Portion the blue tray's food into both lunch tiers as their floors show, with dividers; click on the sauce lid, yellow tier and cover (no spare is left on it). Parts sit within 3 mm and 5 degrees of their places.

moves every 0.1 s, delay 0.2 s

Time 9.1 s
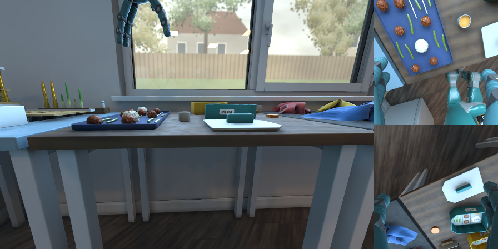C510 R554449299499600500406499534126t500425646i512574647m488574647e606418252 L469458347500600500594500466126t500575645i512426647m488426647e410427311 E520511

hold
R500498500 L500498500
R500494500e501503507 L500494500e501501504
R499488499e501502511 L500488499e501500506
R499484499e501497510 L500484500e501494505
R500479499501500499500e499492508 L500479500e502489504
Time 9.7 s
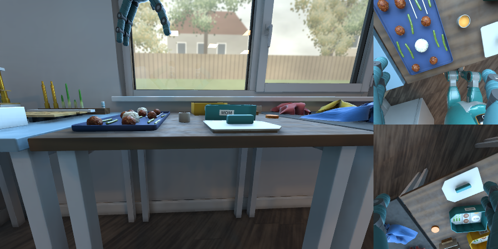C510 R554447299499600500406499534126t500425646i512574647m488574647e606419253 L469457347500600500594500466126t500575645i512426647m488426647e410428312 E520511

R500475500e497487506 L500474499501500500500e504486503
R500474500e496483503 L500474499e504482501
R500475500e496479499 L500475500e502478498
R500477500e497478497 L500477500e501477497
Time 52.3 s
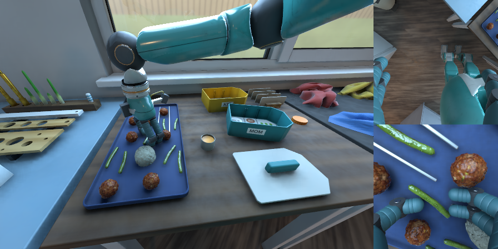C535 R470566325500600500565500424029t500477629i512523630m488523630e543495335 L424461221500600500570500571126t500575645i512426647m488426647e404424152 E454536

Rt500503500i500495500m500495500
Rt500504500i500495500m500495500
Rt500504500i500495500m500495500
Ri500495500m500495500
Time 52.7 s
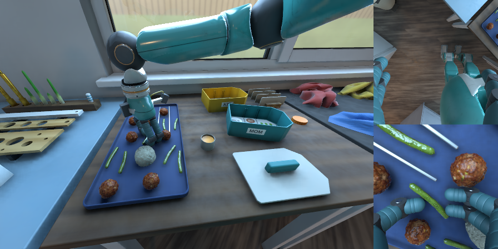C535 R470566325500600500565500424023t500479629i512518631m488519630e543495335 L424461221500600500570500571126t500575645i512426647m488426647e404424152 E454536

Rt500503500i500495500m500496500
Rt500503500i500495500m500496500
Rt500504500i500495500m500496500
Rt500504501i500496501m500496501
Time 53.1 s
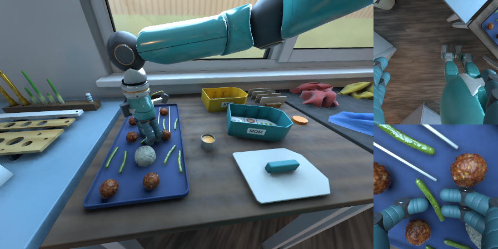C535 R470566325500600500565500424014t500482629i512512630m488513630e543495335 L424461221500600500570500571126t500575645i512426647m488426647e404424152 E454536

Rt500499501i500496501m500501501
Rt500499500i500501500m500500501
Rt500502499i500500499m500498499
Rt500503499i500500499
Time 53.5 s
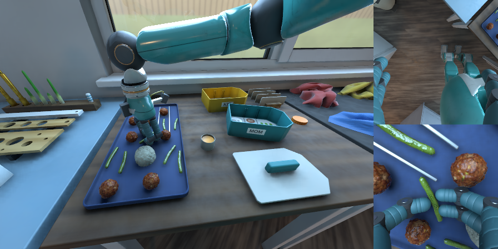C535 R470566325500600500565500424007t500485630i512507631m488511631e543494335 L424461221500600500570500571126t500575645i512426647m488426647e404424152 E454536

R501499500t500503499i500499499
R501496500t500503499i500498499m500497499
R500491500t500504499
R500488500i500498500
R501486500t500504498m500497499
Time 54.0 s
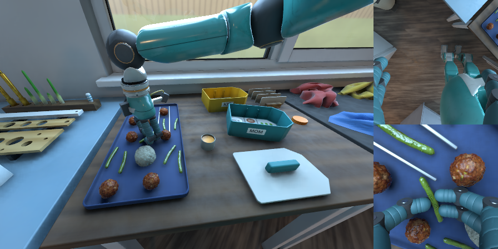C535 R471565325501600500565500424007t500485630i512507629m488511630e543494335 L424461221500600500570500571126t500575645i512426647m488426647e404424152 E454536

R500486500i500498499m500497499
R500490500i500496499
R500497500t500503499i500496498
hold
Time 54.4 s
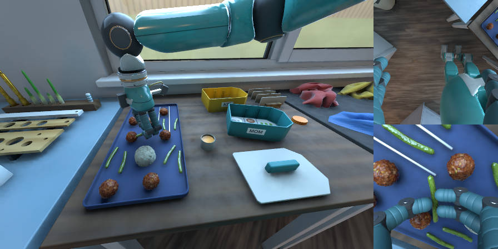C535 R470559325500600500565500424003t500487629i512507630m488508629e543492336 L424461221500600501570500571126t500575645i512426647m488426647e404424152 E454536

hold
R502487502500502500500i500495497
R507476505500506500500
R520477516501516501500
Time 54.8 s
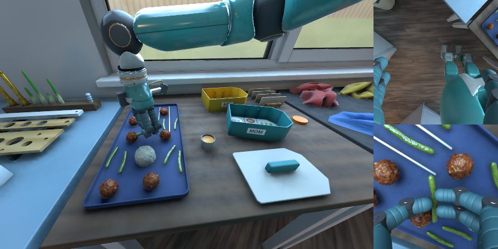C535 R471559325501600500565499424003t500487630i512507631m488507629e543491336 L424461221500600500570500571126t500575645i512426647m488426647e404424152 E454536

R534486527501528501500e538485507
R544491534501536501500e546484505
R548493537502539501500
R548493538502540500500
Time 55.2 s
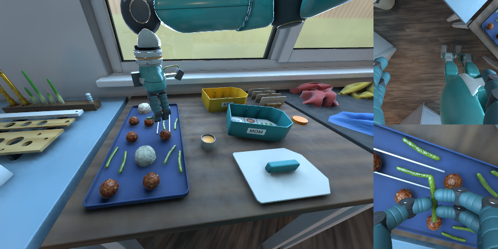C535 R481550334500600501539502408003t500487630i512507631m488507629e553485338 L424461221500600500570500571126t500575645i512426647m488426647e404424152 E454536

R548493538502540499500
R548494538502539499500
R549496539502540499500
R548498539502540499500
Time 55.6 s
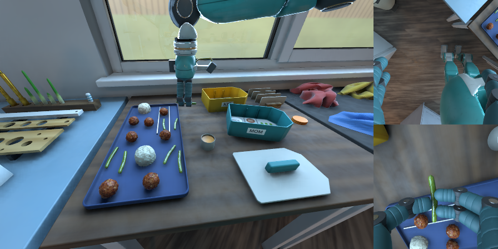C535 R503547350501600504480505402003t500487630i512507631m488507629e573478338 L424461221500600501570500571126t500575645i512426647m488426647e404424152 E454536

R548499539502540498500
R548500539502540498500
R547500539502539498500m500500501
R544501536502536498500
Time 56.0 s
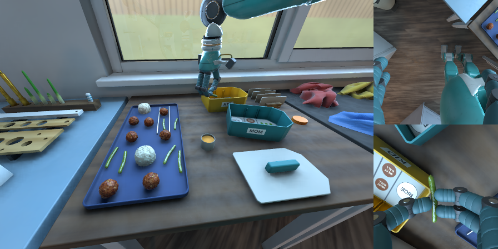C535 R524546367506600505428508431003t500487630i512507631m488507629e586472334 L424461221500600501570500571126t500575645i512426647m488426647e404424152 E454536

R539502532501531498500
R529504524501524498500m500498499
R518506515501516498500
R509505507501508499500
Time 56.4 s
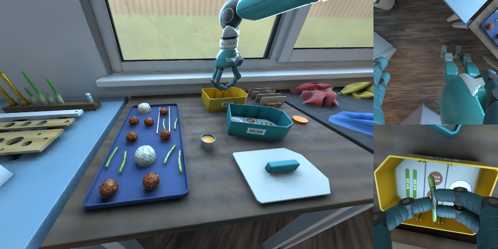C535 R543546382511599502404511475003t500487630i512507631m488507630e590469333 L424461221500600501570500571126t500575645i512426647m488426647e404424152 E454536

hold
hold
hold
R502508501
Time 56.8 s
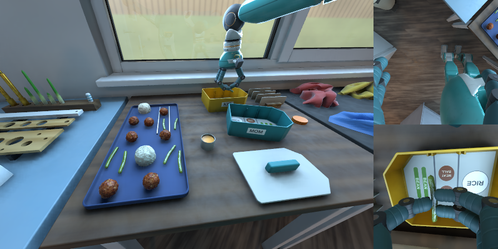C535 R546548385512599502402512486003t500487630i512506630m488507630e590470333 L424461221500600500570500571126t500575645i512426647m488426647e404424152 E454536

R505517503
R504522502499500499500e494508502
R502521501
R499520500i500495496m500499500
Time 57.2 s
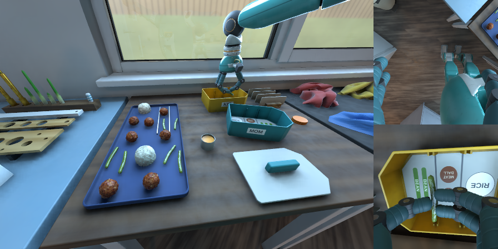C535 R548553385512599502402512486003t500487630i512506630m488507630e590472333 L424461221500600500570500571126t500575645i512426647m488426647e404424152 E454536

R500520499
R500515500
R500510500t500503499i500496498m500499500
R500505500t500501499i500499500m500501500
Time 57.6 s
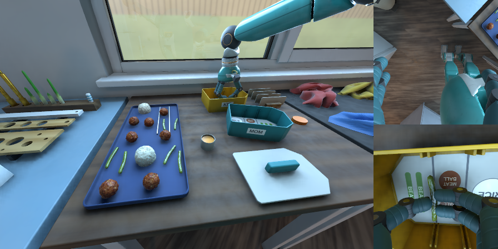C535 R548561385513599501402513486003t500487630i512506630m488507630e587476333 L424462221500600500570500571126t500575645i512426647m488426647e404424152 E454536

R500502500t500499500i500501501
Rt500498500i500503501m500503500
Rt500496500i500504501m500504500
Ri500508500m500506500
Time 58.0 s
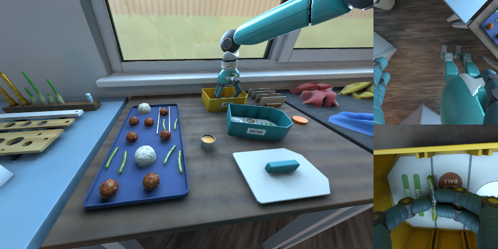C535 R548563385513599501402513486003t500486630i512506630m488507630e587478333 L424461221500600500570500571126t500575645i512426647m488426647e404424152 E454536

Rt500499499m500506500
Rt500501499i500505500
hold
hold
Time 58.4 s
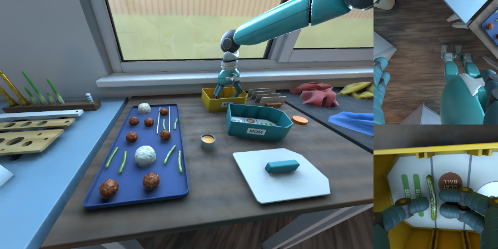C535 R548563385513599501402513486013t500483630i512513630m488513630e587478333 L424461221500600500570500571126t500575645i512426647m488426647e404424152 E454536

R500500500500500499500t500497500i500504501m500504501
R502497500502500490500t500495500i500506500m500506500
R504494501503499481500t500497500i500504500m500504500
R505490502504499477500t500490501i500510500m500510500
R507488502504500476500t500497500i500503500m500503500
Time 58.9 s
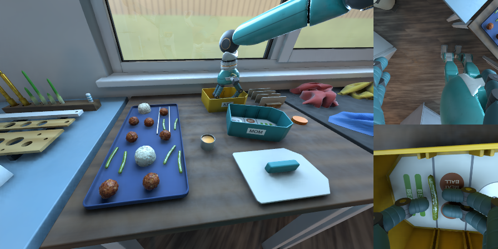C535 R548563385519598502403519486018t500482629i512517631m488517631e585478334 L424461221500600500570500571126t500575645i512426647m488426647e404424152 E454536

R504481501504500476500t500490500i500510500m500510500
R499477500504500478500t500488504i500515508m500515508
R499485500503500486500t500483513i500518515m500518515
R502496500t500484515
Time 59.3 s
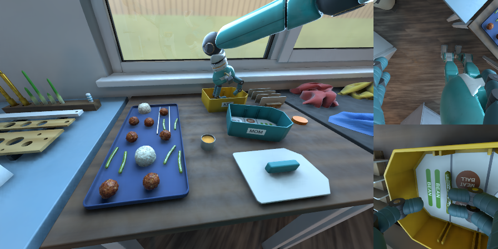C535 R551557386551586507415552487031t500475630i512523631m488524631e575480337 L424461221500600500570500571126t500575645i512426647m488426647e404424152 E454536

R505501501i500510509m500509509
R508501501m500504503
R511500502
R513500502
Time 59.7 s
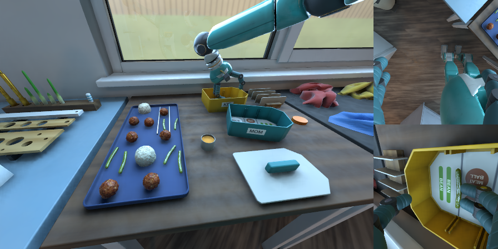C535 R552553386561578509422562489069t500456644i512542645m488542645e571480338 L424461221500600500570500571126t500575645i512426647m488426647e404424152 E454536

R515500502t500499499
R515501502t500499500
R512500502
R508500501
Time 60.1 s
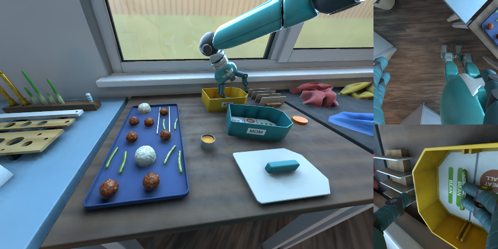C535 R558553387561579509422562489073t500455645i512545647m488544646e575479337 L424461221500600500570500571126t500575645i512426647m488426647e404424152 E454536

R504500500
R502500500
hold
hold
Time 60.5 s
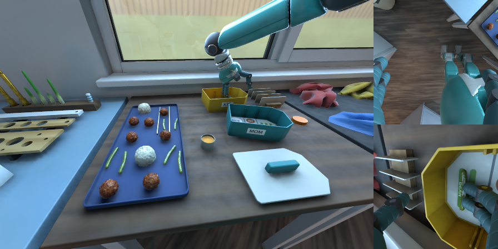C535 R561553387561579509422562488074t500454646i512545647m488544646e577478337 L424461221500600500570500571126t500575645i512426647m488426647e404424152 E454536

R503500501
R505500501
hold
hold
R498498500
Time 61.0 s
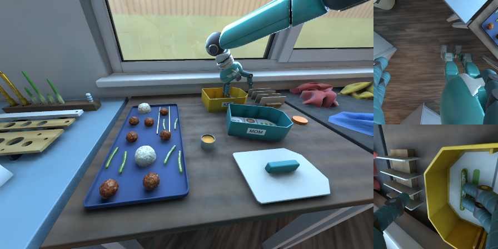C535 R563553388561579509422562489074t500454646i512545647m488544646e578478336 L424461221500600500570500571126t500575645i512426647m488426647e404424152 E454536

R496494499
R497486499
R499479500
R500473500
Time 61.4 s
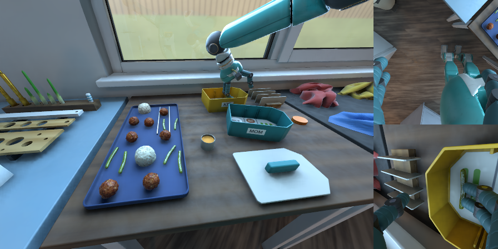C535 R562552387561579509422562488074t500454646i512545647m488544646e578478336 L424461221500600500570500571126t500575645i512426647m488426647e404424152 E454536

R501468500
R500464500
R499463498499499500500t500503497i500497497m500495495
R491471489499493502500t500508491i500489486m500487484
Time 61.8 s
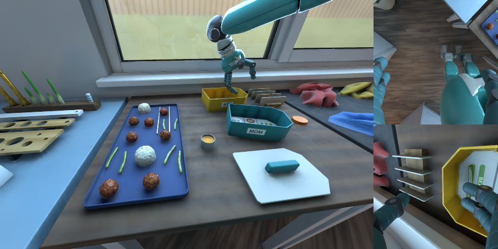C535 R562541387561579509422562489074t500454646i512545647m488544646e581472336 L424461221500600500570500571126t500575645i512426647m488426647e404424152 E454536

R481483477498484505500t500512486i500488485m500488485
R471496465496476509500t500512486i500489487m500490489e518480492
R465505457495471511500t500509491i500490494m500490496
R463509453493469511500i500490498m500491499
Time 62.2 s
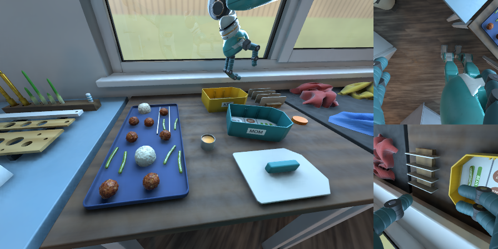C535 R557528383557581515422559478055t500462638i512535637m488532634e586464334 L424461221500600500570500571126t500575645i512426647m488426647e404424152 E454536

R462510453492468510500t500502499i500494499m500495500
R461510454491468509500t500504500i500495499m500497500
R461510455490468508500t500506501i500497500
R460509455488468507500t500506500i500499500
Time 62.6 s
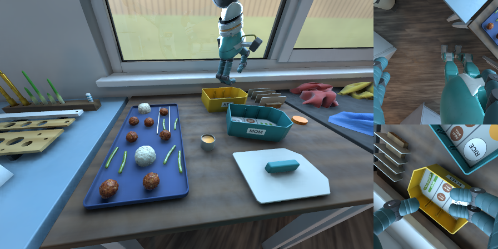C535 R541531364533590529433544440036t500471629i512524631m488523631e592458331 L424461221500600500570500571126t500575645i512426647m488426647e404424152 E454536

R460509456488468506500t500505499i500499499m500498499
R461509457488468505500t500499500i500499500m500499500
R461510457487468503500t500500499i500498499m500498499
R460510457487468501500t500498501i500501501m500500501
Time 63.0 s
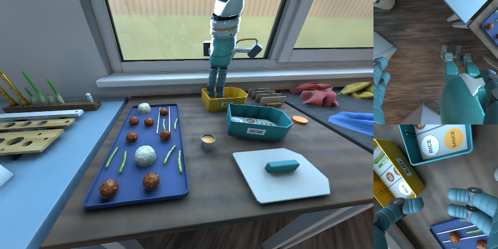C535 R523535345510596524467526409028t500477629i512522630m488522630e590461333 L424461221500600500570500571126t500575645i512426647m488426647e404424152 E454536

R459510457488468500500t500501500i500500501e463523512
R460510457488468498500
R460510457488468497500t500501500
R462511461489470496500
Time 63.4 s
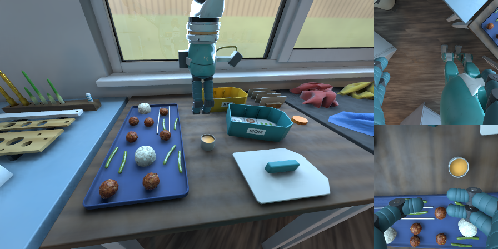C535 R505540325499600508513508401029t500476629i512522631m488521631e577471337 L424461221500600500570500571126t500575645i512426647m488426647e404424152 E454536

R467512466491473496500
R477515476494481497500
R487516486497490498500
R495510494499496499500
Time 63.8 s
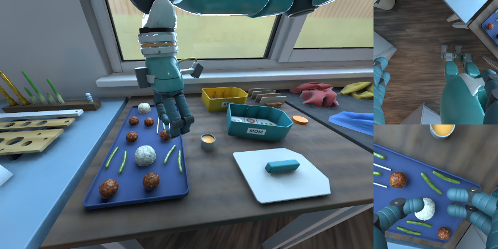C535 R489544308505600492555491417028t500477629i512522631m488522631e555481339 L424461221500600500570500571126t500575645i512426647m488426647e404424152 E454536

hold
hold
hold
R498491502502497502500t500492500i500508499m500508499
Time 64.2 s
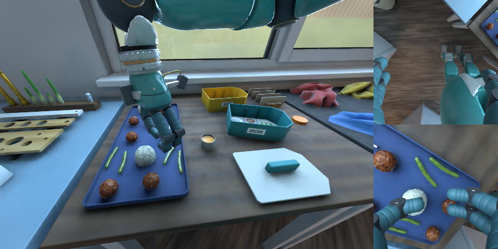C535 R485549304508599490563487423028t500477629i512522631m488522631e549485338 L424461221500600500570500571126t500575645i512426647m488426647e404424152 E454536

R495483503504492504500t500487505i500517508m500517508
R487484508508484509500t500482513i500520515m500520515
R480491513511477513500t500475515i500522513m500522513
R477494515511475515500t500473511i500526508m500526508
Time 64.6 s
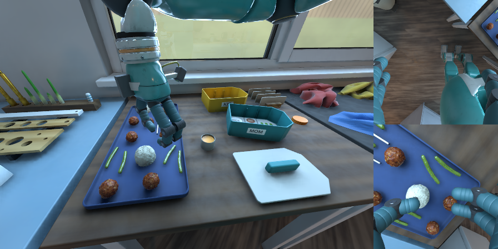C535 R484544305504600495569494428046t500469632i512532635m488532635e549483339 L424461221500600500570500571126t500575645i512426647m488426647e404424152 E454536

R478496514510477515500t500469505i500529503m500529503
R483497510507482512500t500476501i500524501m500524501
R489498507504488508500i500515500m500515500
R494499504502494505500
